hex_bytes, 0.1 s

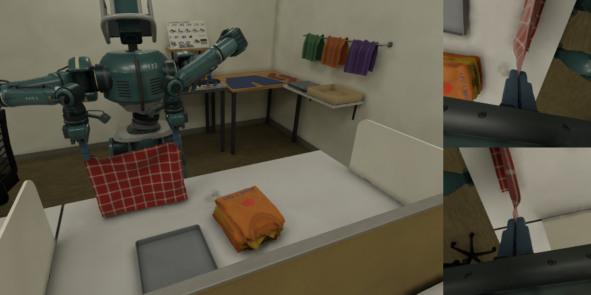R -452 432 778, -1 100 1, 35 1 -94, 2. L -166 433 884, 1 100 1, -35 -1 94, 2. Base. Camera 706, 0 46 89, 100 0 0

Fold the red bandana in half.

805856841800800800F697FD7A6841800800800FFE800800800
